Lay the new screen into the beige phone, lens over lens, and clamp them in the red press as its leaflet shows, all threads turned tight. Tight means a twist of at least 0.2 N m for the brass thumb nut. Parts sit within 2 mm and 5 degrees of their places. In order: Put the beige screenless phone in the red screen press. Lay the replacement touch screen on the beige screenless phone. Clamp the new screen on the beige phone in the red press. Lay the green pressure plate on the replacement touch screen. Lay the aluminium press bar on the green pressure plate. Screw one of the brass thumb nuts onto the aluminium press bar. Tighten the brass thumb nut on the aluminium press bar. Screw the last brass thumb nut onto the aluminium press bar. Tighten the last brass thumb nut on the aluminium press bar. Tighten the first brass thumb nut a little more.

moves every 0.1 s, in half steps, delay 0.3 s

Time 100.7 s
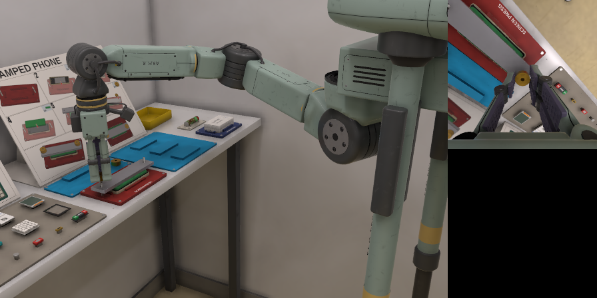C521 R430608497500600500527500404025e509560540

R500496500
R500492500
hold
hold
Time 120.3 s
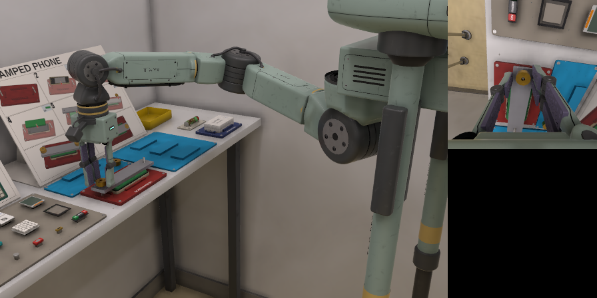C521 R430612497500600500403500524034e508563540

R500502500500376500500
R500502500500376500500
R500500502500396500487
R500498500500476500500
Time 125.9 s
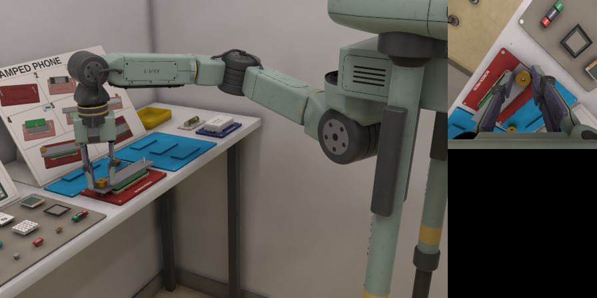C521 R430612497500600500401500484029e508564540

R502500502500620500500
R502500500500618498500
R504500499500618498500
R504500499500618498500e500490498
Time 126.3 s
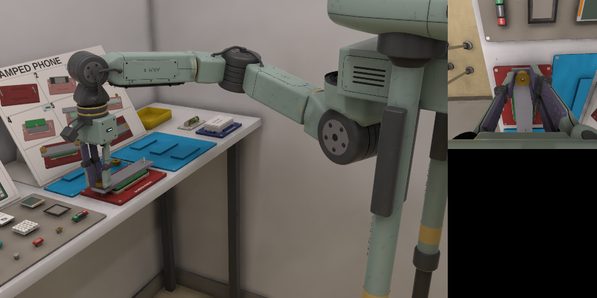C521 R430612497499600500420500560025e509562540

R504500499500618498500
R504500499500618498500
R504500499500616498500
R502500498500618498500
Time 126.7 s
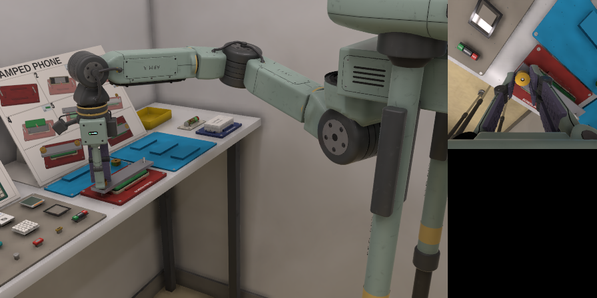C521 R430612497499600500492500600025e509559540

R502500498500618500500
R502500498500618500500
R502500500500618500500
R502500500500618498500
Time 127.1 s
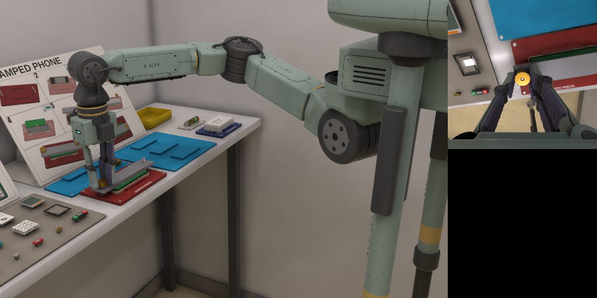C521 R430612497500600500570500571025e510555539

R502500500498616498500
R502500498500616500500e503482495
R502500498500608500500
R502500500500570500500
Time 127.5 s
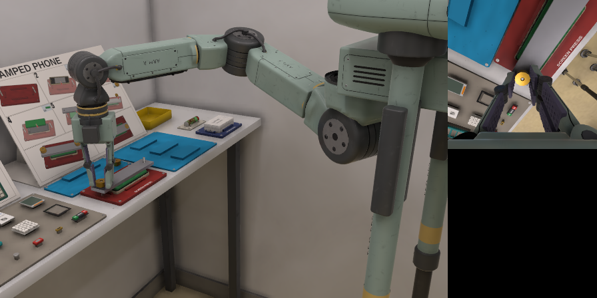C521 R430613497500600500600500493025e510550538

R502500500500526500500
hold
hold
R502500500500498500511
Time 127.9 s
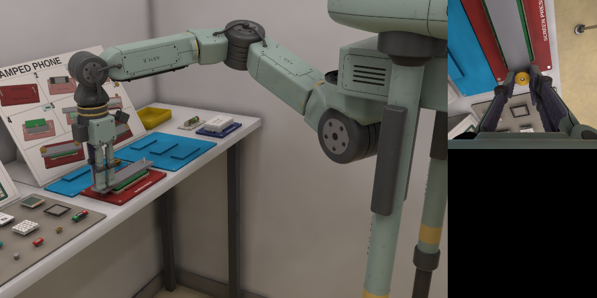C521 R430613497500600500571500430025e511547537

R502498500
R500484500500494500500
R499472504500484500500
R499472516500454500500
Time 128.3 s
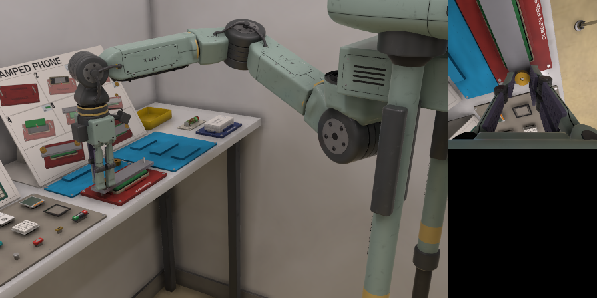C521 R430613497500600500569500428026e511546537

R499480533500424500504
R497490544500406500500
R498496547500398500500
R498498547500396500500
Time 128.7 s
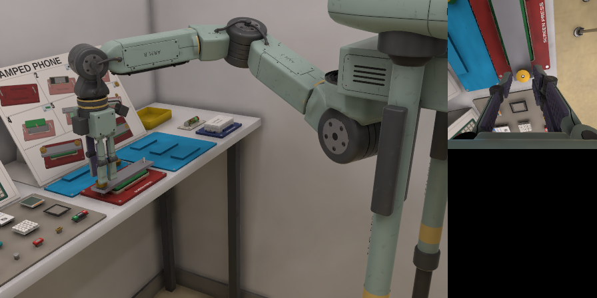C521 R430608498499600500580500440036e512546537

R498498547502394500500
R498498547502394500500
R498500547500396500500
R498500547500396500500
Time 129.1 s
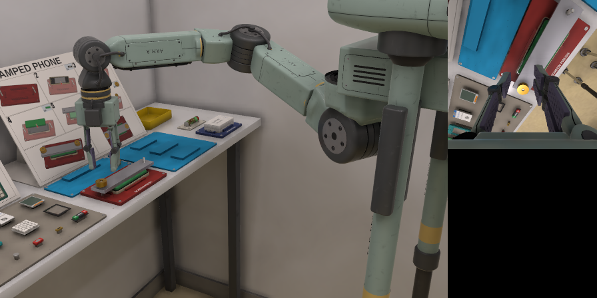C521 R430607508500600499600500508040e514550541

R498500547500394500500
R498500547500394500500
R498502547500394502500
R498502547500392502500
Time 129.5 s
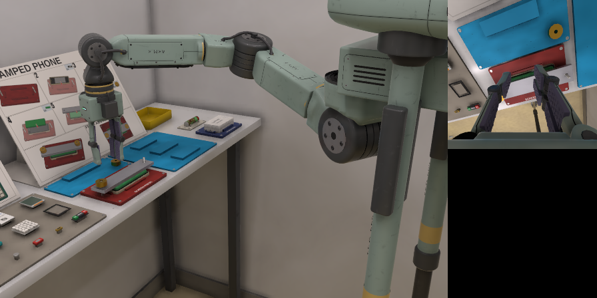C521 R429606518500600499566500575040e516554543

R498502547502394500500
R498504547502396500500
R497508546500396500500
R497514544500400500500
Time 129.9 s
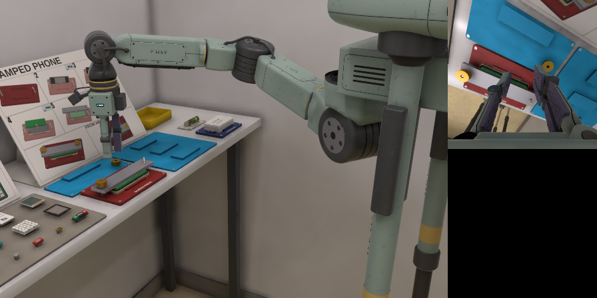C521 R429606528500600499493501600040e517558545

R499518533500412500500
R500522520500442500500
R499520506500476502500
R500512500500492502500
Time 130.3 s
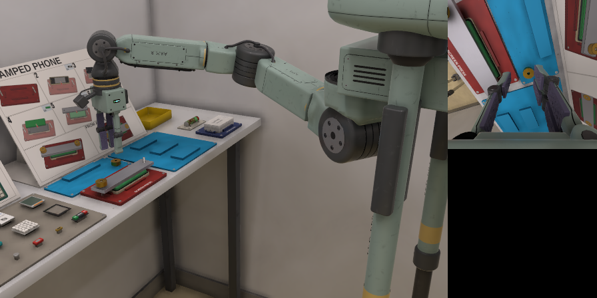C521 R428608538500600499428501569040e517561546

R500504500
hold
hold
R498514500
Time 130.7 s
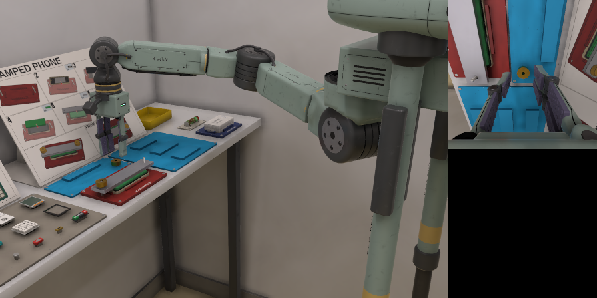C521 R428612540500600499412500547040e518563547

R498526502
R498530502
R500526500
R500518500500498500500
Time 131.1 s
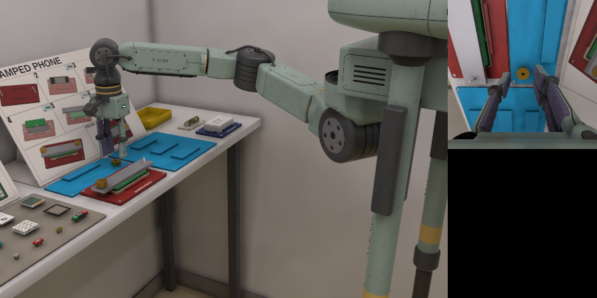C521 R428614541500600499412500547040e518564547

R500510500
hold
hold
R500500500500500500481
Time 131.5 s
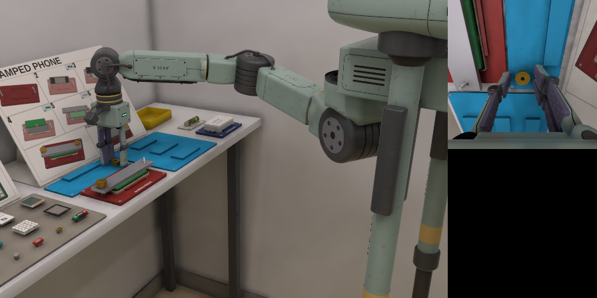C521 R428619541500600500411500546040e518566547

hold
hold
hold
hold
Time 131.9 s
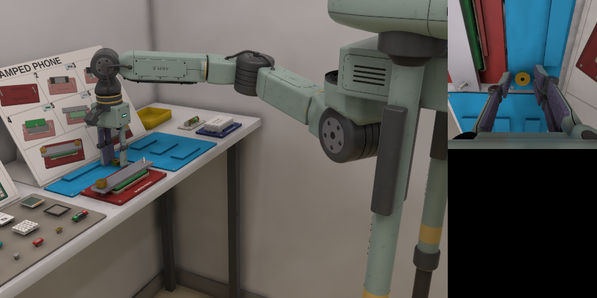C521 R428619541500600499411500546037e518566547

hold
R500500500500500500496
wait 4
R500480500500484500500
R502460500500464500500
R507450496500434500500
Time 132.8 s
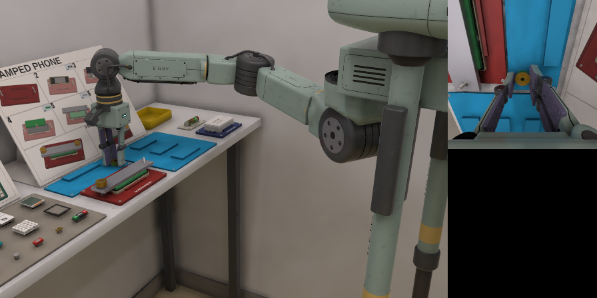C521 R428619541500600499411500546025e518566547

R513452493500410500500e506486501
R524460489500398500500e514492507
R534468485500396500500e525494513
R541478481500396500500e532490516
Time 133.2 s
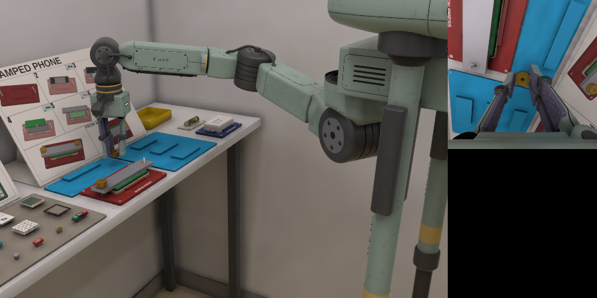C521 R429611540500600500401500512025e518563547

R545488480500398500500e536480515
R547496480500396498500e542484515
R547500480500398498500
R545504480500400498500
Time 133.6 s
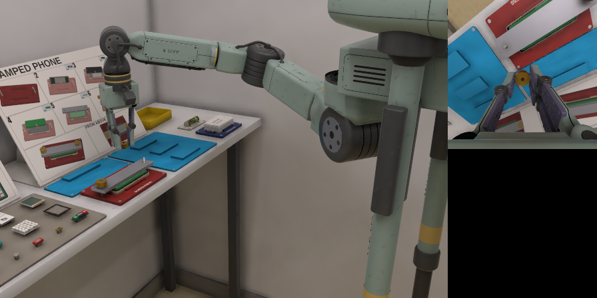C521 R436605537500600500420500440025e523562549

R539508481500410498500
R526514488500438498500
R513518493498466500500
R503512497498488500500
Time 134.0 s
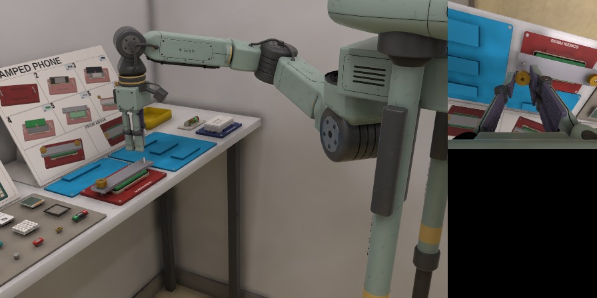C521 R446605533500600500481500402025e532561553

R500504500
hold
hold
hold
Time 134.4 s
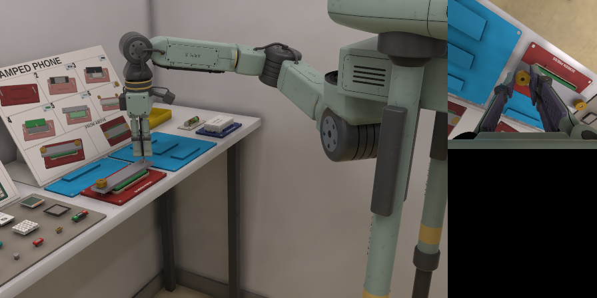C521 R449608531500600500503500400025e534563554

R500502500
R500506500
R500508500
R500510500
R500510500
R500510500
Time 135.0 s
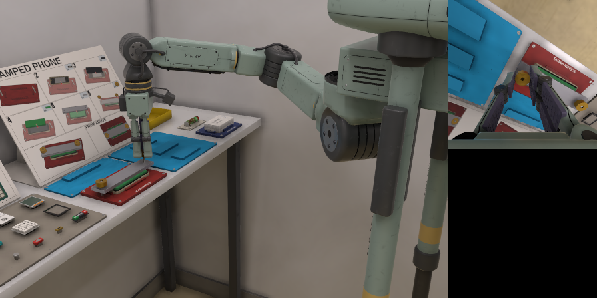C521 R449609531500600500503500400025e534564554

R500510500
R500510500
hold
R500500500
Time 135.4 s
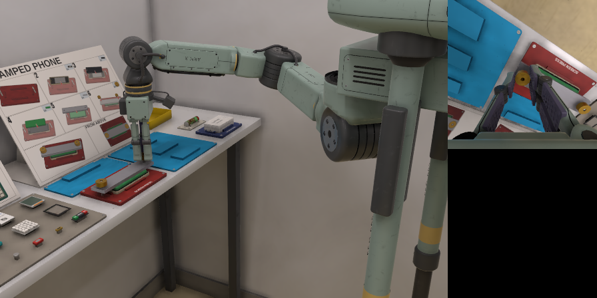C521 R448611531500600500503500400025e535565555

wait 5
R502500500500548500500
R502500500500596500500
R502500500500620498500
R502500500500620498500
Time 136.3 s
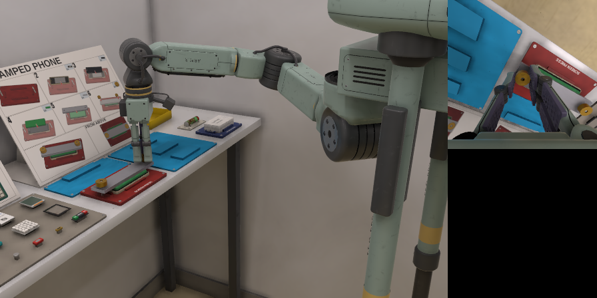C521 R448612531500600500503500400025e535565555

R502500500500620500500
R502500500500620500500
R500500500500620500500
R500500500500620498500
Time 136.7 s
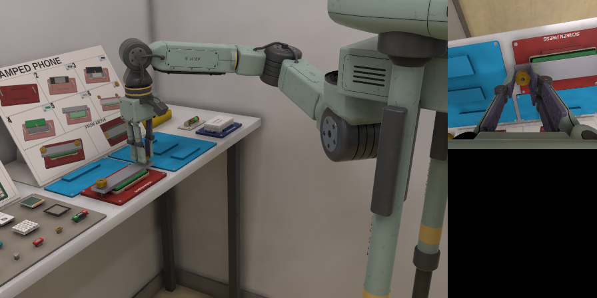C521 R448612531500600500432500427025e535562554

R500500500500620498500
R500500500500620500500
R502500500502618500500
R500500500502622500500
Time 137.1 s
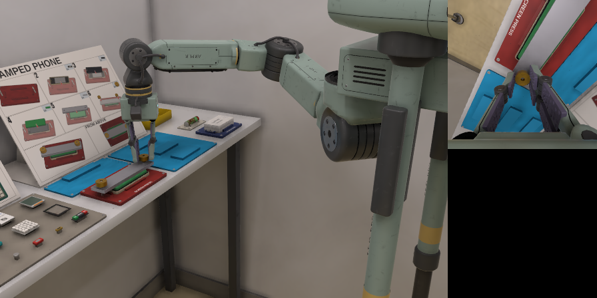C521 R448612531500600500400500506025e536558554

R500500500500620498500
R500500500500620500500
R500500500500622500500
R500500500500620500500
